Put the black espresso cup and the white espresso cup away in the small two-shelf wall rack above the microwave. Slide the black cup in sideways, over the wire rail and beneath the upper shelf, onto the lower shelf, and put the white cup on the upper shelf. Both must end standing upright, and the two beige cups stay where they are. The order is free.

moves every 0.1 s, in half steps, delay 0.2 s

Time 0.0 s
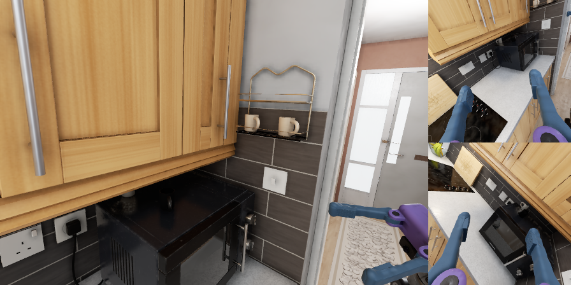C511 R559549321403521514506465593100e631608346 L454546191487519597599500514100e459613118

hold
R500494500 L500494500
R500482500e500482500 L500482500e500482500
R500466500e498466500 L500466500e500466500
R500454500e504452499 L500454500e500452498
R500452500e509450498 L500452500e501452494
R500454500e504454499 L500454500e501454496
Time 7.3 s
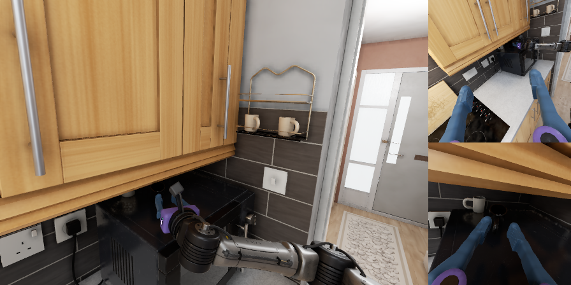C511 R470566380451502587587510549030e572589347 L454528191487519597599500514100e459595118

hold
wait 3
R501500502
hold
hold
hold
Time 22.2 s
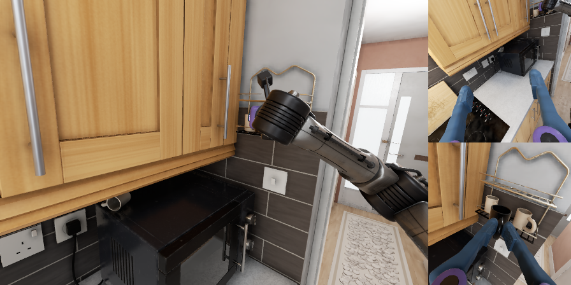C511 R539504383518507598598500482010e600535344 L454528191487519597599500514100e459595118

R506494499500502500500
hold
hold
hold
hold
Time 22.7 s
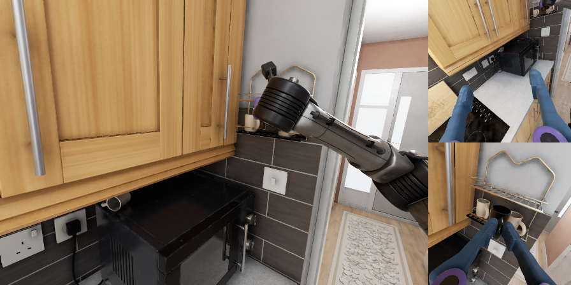C511 R542501383522508597598501478010e601531341 L454528191487519597599500514100e459595118

hold
R498500500
hold
hold
R508498520500502498500
R512496544
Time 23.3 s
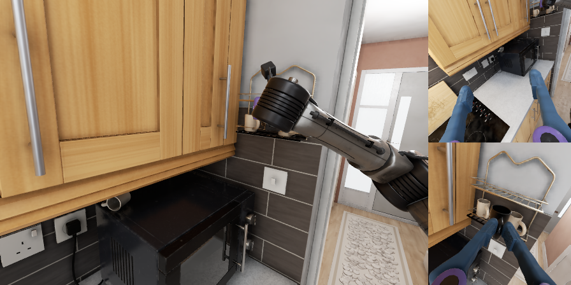C511 R541501383522508597598501478010e601531341 L454528191487519597599500514100e459595118

R515494557500502498500
R517494559503502497500
R514496553
R513502548
R511512548500500498500
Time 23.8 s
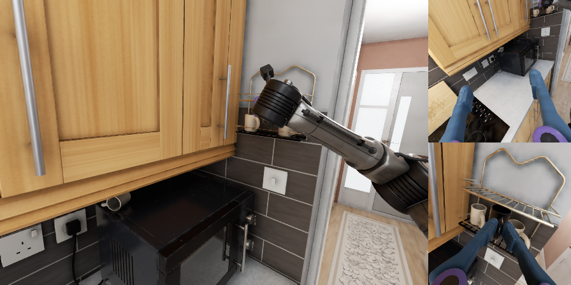C511 R545500397524506597597499476010e603533343 L454528191487519597599500514100e459595118

R509522547
R506530534e513514507
R504534519502500500500e513512505
R501528506
R500522500
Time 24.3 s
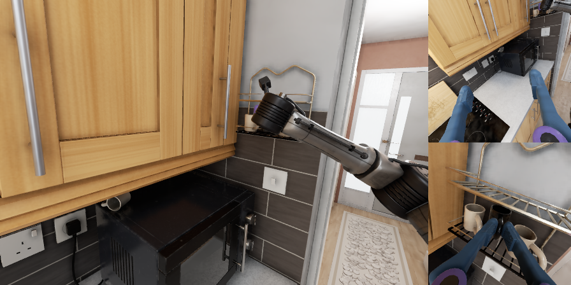C511 R548507408524505597597498476010e606537345 L454528191487519597599500514100e459595118

hold
R500504500
hold
hold
R500500500500500500514
R500500500
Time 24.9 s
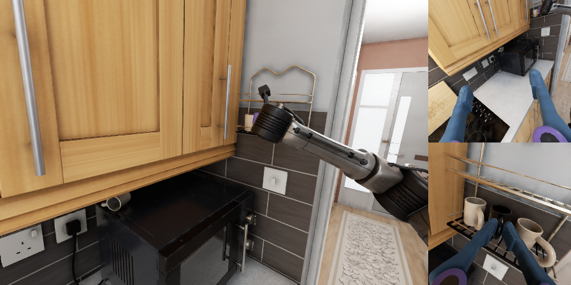C511 R547510408524505597597498476010e607539346 L454528191487519597599500514100e459595118

hold
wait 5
R500500502
hold
hold
hold
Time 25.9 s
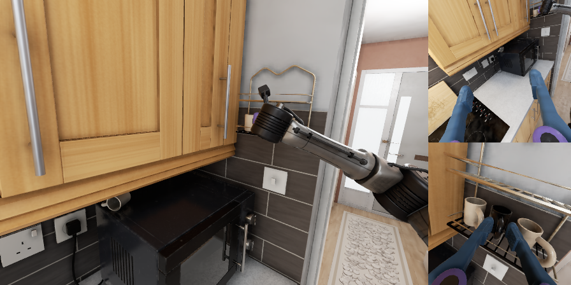C511 R547510408524505597597498476024e607539346 L454528191487519597599500513100e459595118

R495496476
R487494452500498500503
R474502445499492496500
R464514451498484489506
R455526465499476485500
R448538476499470485504
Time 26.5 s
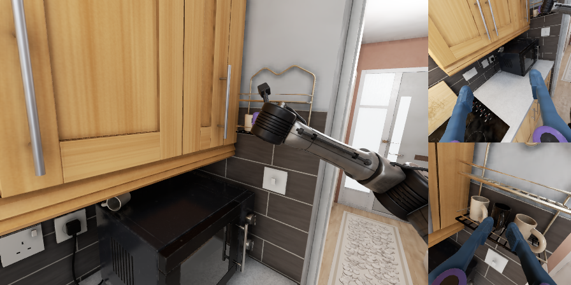C511 R544509400521505598598497479027e606538345 L454528191487519597599500513100e459595118

R445544481499466485500
R444544483501464486503
R444544485501464488500e517518506
R442546484503466488504e515516506
R440548484505466487500e513518505
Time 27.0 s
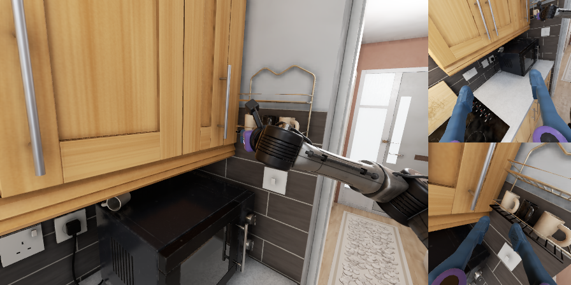C511 R529521392490504599598482510037e610543347 L454528191487519597599500513100e459595118

R440548484506464485504
R438550483505464487500
R436550483505464487504
R434552484507464487500
R434554484509466488504
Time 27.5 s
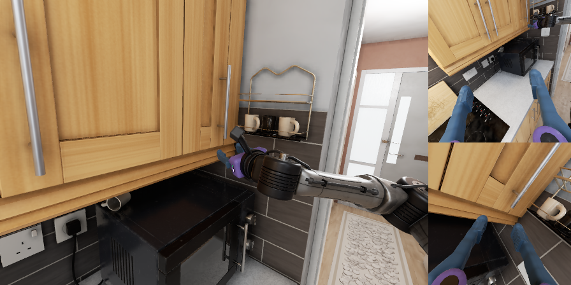C511 R511534387458503591586469540048e612549349 L454528191487519597599500513100e459595118

R432558482511466488500
R428558481511464488504
R424560482513466489500
R419562485515468489503
R419558487515470489500
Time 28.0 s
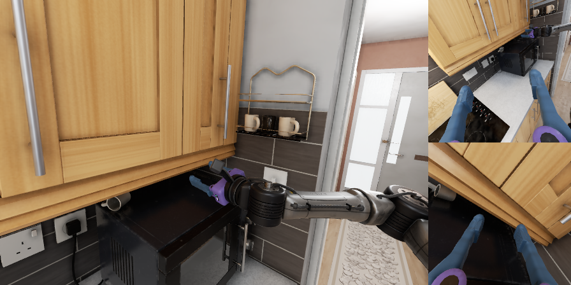C511 R492550382431501573564455562057e609554351 L454528191487519597599500514100e459595118

R422548492517474488500e452504503
R423532496522480485500
R424520499526484484500
R419514502529486482500
R418512508529486482500
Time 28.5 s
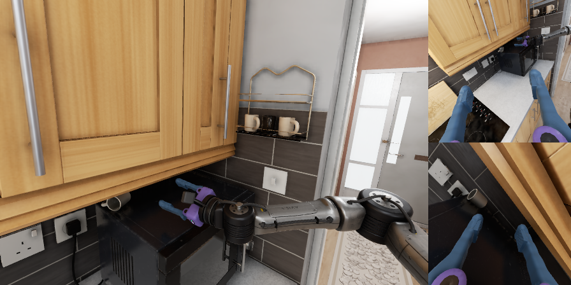C511 R472562380417500556544439566060e598555352 L454527191487519597599500514100e459595118

R428506508526488486500
R445506506521492490500
R470502503
R491498502504500499500
hold
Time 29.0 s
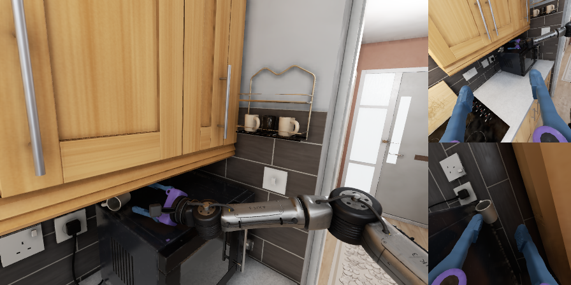C511 R452566381411500545526418552060e580555349 L454528191487519597599500514100e459595118

R500498500500500500500
R496498501498500500506
R478498507496496501500
R456498512495492503514
R447500514496490501500
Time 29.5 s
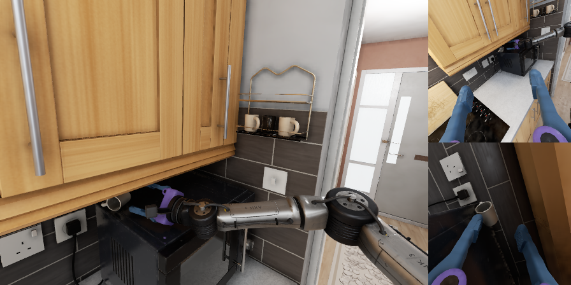C511 R451566381411500545526418551060e579555349 L454528191487519597599500514100e459595118

R447500514494490501507
R448500512493492503500
R445504514493494503507
R447506516491494502500
R453510518489496502500
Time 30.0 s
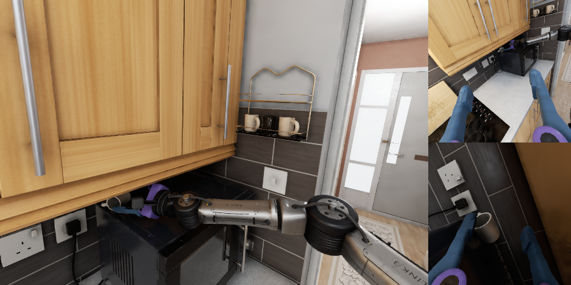C511 R436566385407501537522422558085e563561343 L454528191487519597599500514100e459595118

R466510515485498501500
R476510513483498502503
R485506511481500502500
R492506508479500501500
R496502507479500503500
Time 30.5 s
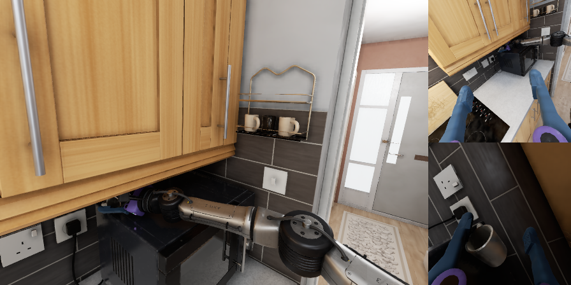C511 R426568389406505533521431569091e549564335 L454528191487519597599500514100e459595118

R501504506477502503500
R501504504475502502500
R503502505475502502500
R505504503473502502500
R506504501473502502500
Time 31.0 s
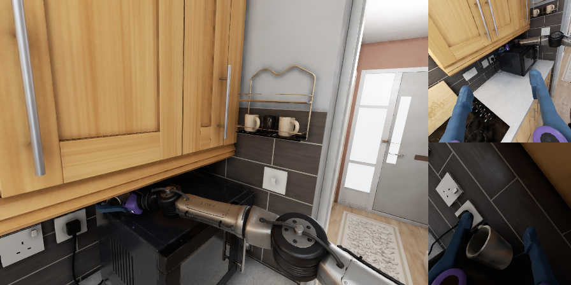C511 R425569391406509532523446581091e546563333 L454528191487519597599500514100e459595118

R506504501475502502500
R506506501475502502500
R508504502475504502500
R508504500475504502497
R508506502475504502500
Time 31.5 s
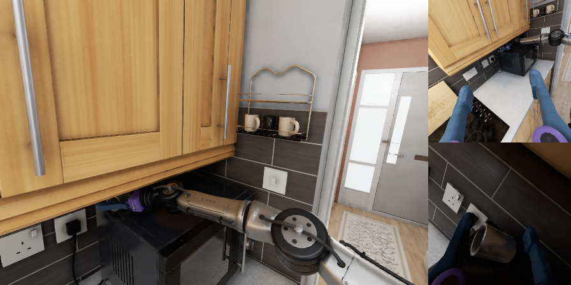C511 R427571392406516531526472592091e547559332 L454528191487519597599500513100e459595118

R508508502475504502495
R506508501477504503500
R504508501481504502500
R498508500487502501500
R496510501492502500500
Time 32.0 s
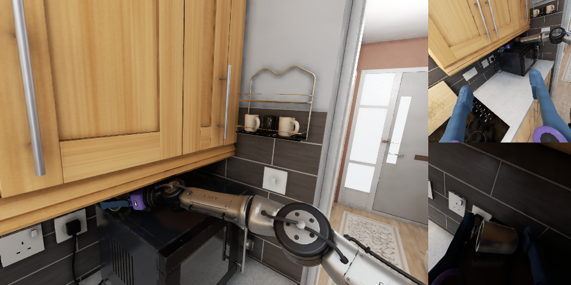C511 R429572392407520531530493595086e548556332 L454528191487519597599500513100e459595118

R496508501494500499500
hold
hold
R500500500500500500460
R500500500500500500460
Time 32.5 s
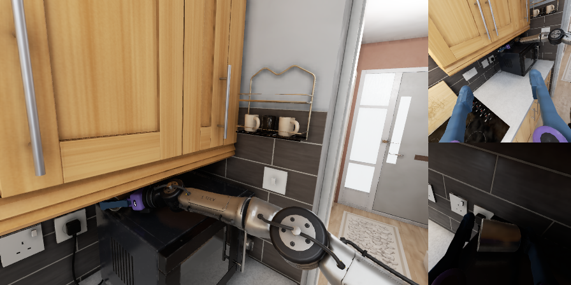C511 R428574392407523530531500595086e546557331 L454528191487519597599500513100e459595118

R500500500502500500460
R500500500502502500460
R500500500500502500460
R500500500500500500490
R500500500500498500490
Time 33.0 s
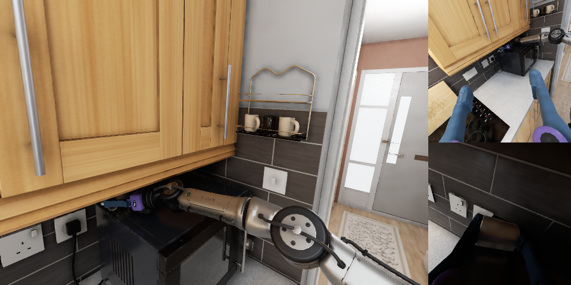C511 R428574392407522531531500595056e546557331 L454528191487519597599500514100e459595118

R502500500500500500490
hold
hold
hold
hold
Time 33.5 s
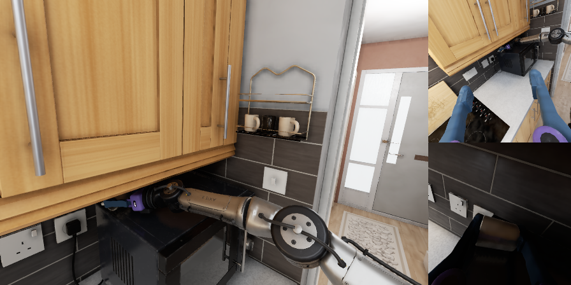C511 R428574392407522530531500595056e546557331 L454528191487519597599500514100e459595118

hold
R504492501504500501500
R506482499510500502500
R504480501518498504500
R499484504524498502500
R498490510527498498500
R496492509530498497500
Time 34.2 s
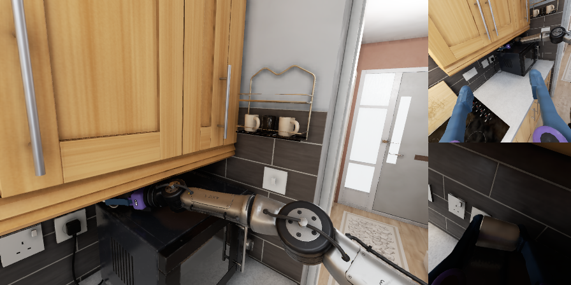C511 R429571392407517532531488594056e549557334 L454528191487519597599500513100e459595118

R494494509530498497500
R494494509530498497500
R496496507530498495500
R499496506530498493500
R501496504532496493500
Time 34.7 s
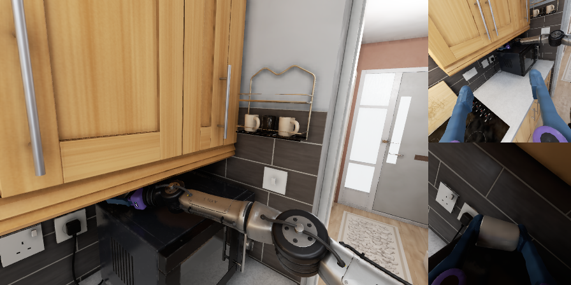C511 R428569395407512534528463589056e547561333 L454528191487519597599500513100e459595118

R501496504534496494500
R503498505532498495500
R506496501530498495500
R511496498526498494500
R514496495524498495500
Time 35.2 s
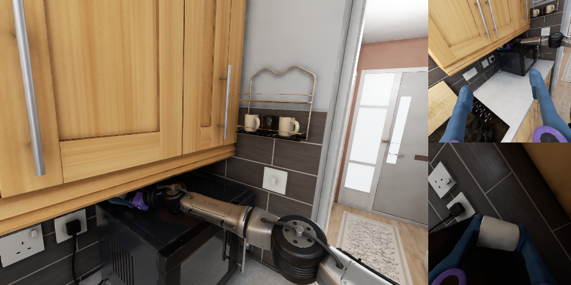C511 R428568396406506535522434572056e548565335 L454528191487519597599500513100e459595118

R523492491521498499500
R534492485516496500500
R546490478506496501500
R553490473497496503500
R554494472488498506500
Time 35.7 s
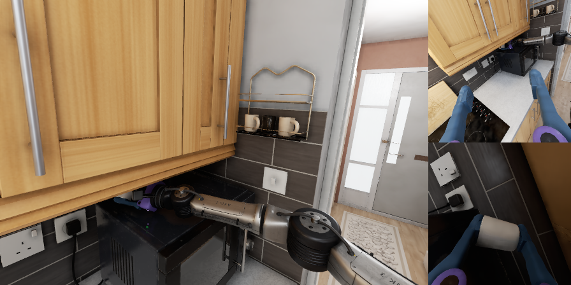C511 R436566393406502534520423560056e562564344 L454528191487519597599500513100e459595118

R553498475480498506500
R553498477474498504500
R553496477470498505500
R553496477466500504500
R550498479464500504500
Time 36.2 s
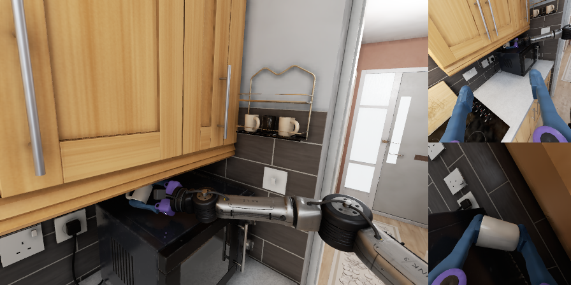C511 R451565386405504532522436574056e582558350 L454528191487519597599500513100e459595118

R553500477462500503500
R555500474462500503500
R560502471463500502500
R560504471463500500500
R558508472461500499500
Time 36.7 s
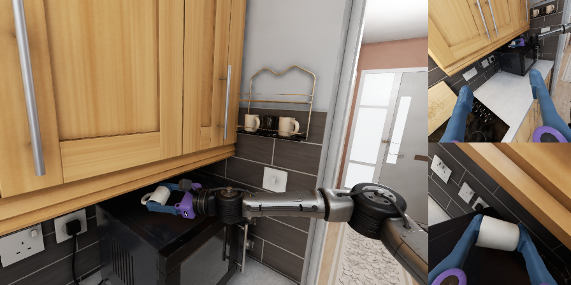C511 R467565379405511530524466591056e598550350 L454528191487519597599500513100e459595118

R555514474461500499500
R547524476466502498500
R537534482472502498500
R521534490482502498500
R507526497
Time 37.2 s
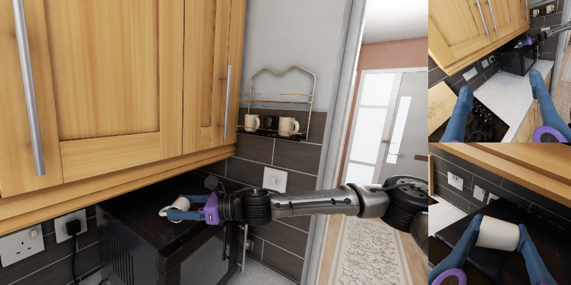C511 R480569372406521526525495597056e610546348 L454528191487519597599500513100e459595118

R500514500
hold
R500500500
hold
R500500500500500500524
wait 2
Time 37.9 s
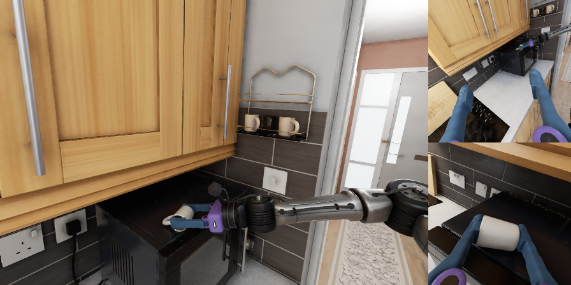C511 R482574371406523525526500597056e613548349 L454528191487519597599500514100e459595118

hold
hold
hold
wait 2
R505480497497500495500
R509462496496500489500e495418468
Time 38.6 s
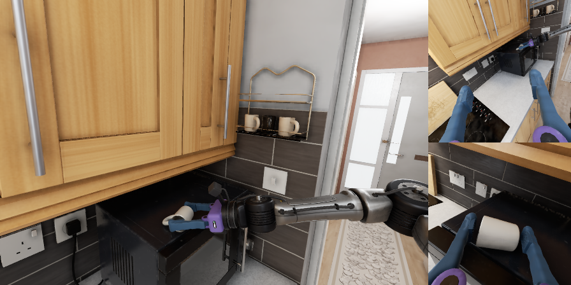C511 R482574371406523525526500597080e613548349 L454528191487519597599500514100e459595118

R511458498493504486500e496422464
R510468500491508488500e498450475
R508478500485512486500e498468483
R506484499479516485497e493478488
R505488495477520484500e489486493
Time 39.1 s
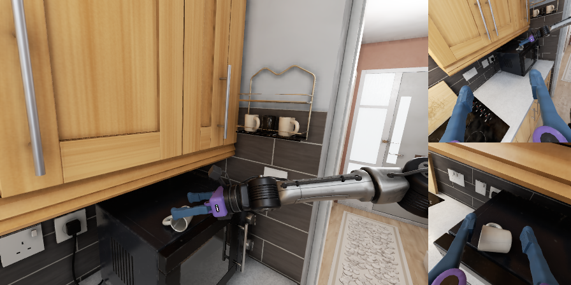C511 R485565371411535528531505595080e612532342 L454527191487519597599500514100e459595118

R505492495477524484500e486492497
R505496497479524485500e482494498
R503498497478524487500e478494499
R502496499480526489500e475494500
R502498499480528489500e471496499
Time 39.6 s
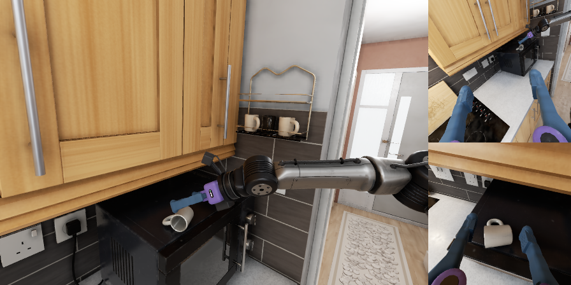C511 R486563370424554536552518583077e608530341 L454527191487519597599500514100e459595118

R500500498480528489500e469498499
R501500496480526489497e467498500
R501500496480526489500e467500500
R500502498479528491496e465502500
R500502498481528492500
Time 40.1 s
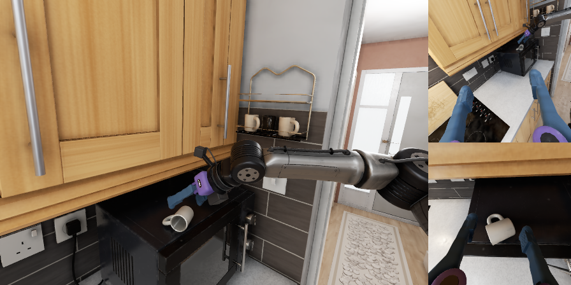C511 R487563369440569542574526563074e599529341 L454528191487519597599500514100e459595118

R501502496481528492500
R501502496481528492500
R499504496481528492497
R499504496481528493500
R499502496481528493500
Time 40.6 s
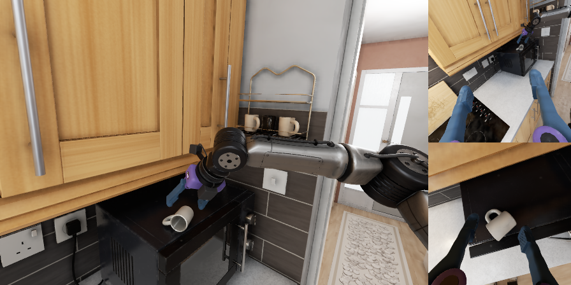C511 R487563368458581542589528535070e589527338 L454528191487519597599500514100e459595118

R500502498481528493500
R500504498481528493497
R499504496483528494500
R499504496483530494500
R499504496483528494500
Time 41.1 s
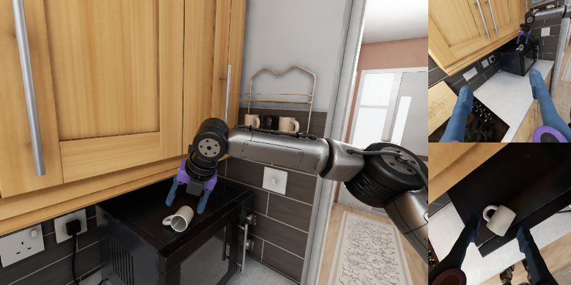C511 R487564367474590535596527504067e579526335 L454528191487519597599500514100e459595118

R499504496484522496500e472498489
R499502498490514498500
R500500500
R500500500500502500500
hold
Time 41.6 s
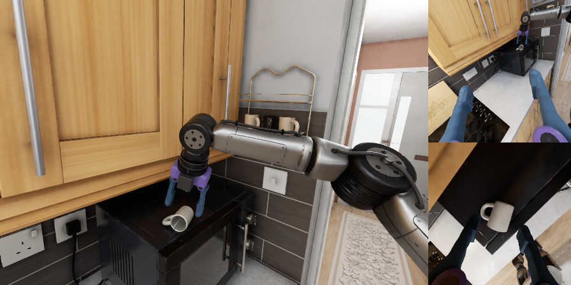C511 R486565366483594529596523484067e573526333 L454528191487519597599500514100e459595118

R500500500500500500497
R499510504500502500500
R498526508500508500496
R496538509500508500500
R493540511500506500500
R493534511500504500500
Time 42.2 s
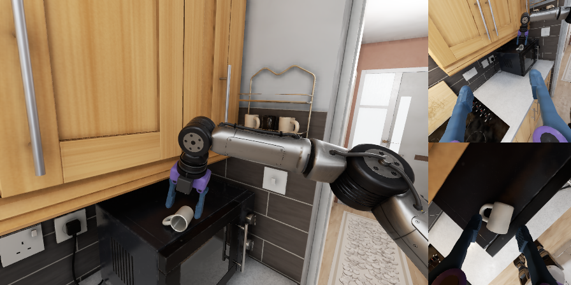C511 R486569367484594529595523480063e572528334 L454528191487519597599500513100e459595118

R496524507
R499514504
R500506502
hold
R500500500500500500460
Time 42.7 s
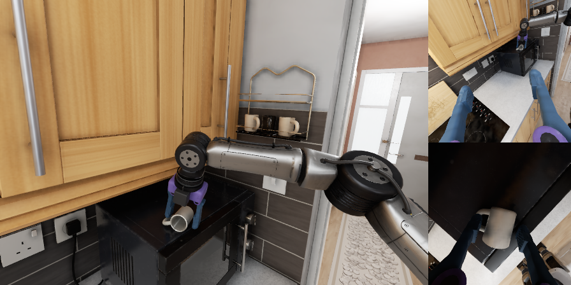C511 R485576370484594530595523478063e571531335 L454528191487519597599500514100e459595118

R500500500500500500460
R500500500500500500460
R500500500500500500460
R500500498500500500460
R500500498500500500490
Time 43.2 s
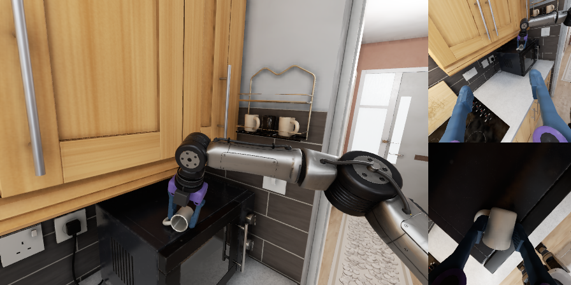C511 R485576370484594530595523478045e571531335 L454528191487519597599500514100e459595118

R500500500500500500490
R500500500500500500490
hold
hold
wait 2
R503482497
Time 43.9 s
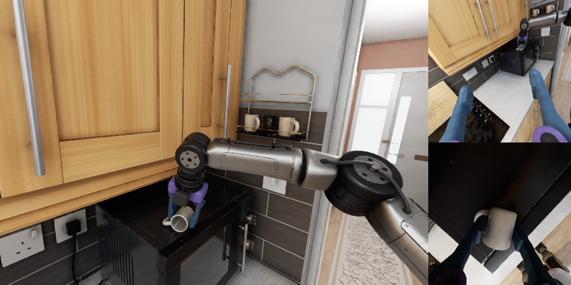C511 R485576369484594530595523478045e571531335 L454528191487519597599500513100e459595118

R507466496500502500500
R514452495503512505500
R519448496504524509500
R523452499505532514500
R524460504505534514500
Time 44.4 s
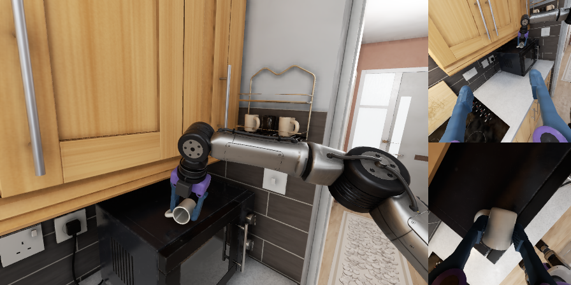C511 R487568369484593532593525472045e573528334 L454528191487519597599500513100e459595118

R525462506505534514500
R525462506505532514500e522492501
R525462506505532514500e520492501
R525462508505534514500e520486494
R525462506505532515500e521482490
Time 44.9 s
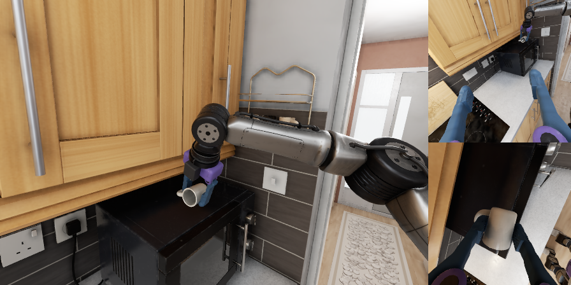C511 R495556370483589542573540444045e581523333 L454528191487519597599500513100e459595118

R525464506505532515500
R527462506505534515500
R527462506505532514500
R525464506507532514500
R525462506507532516500e516496502
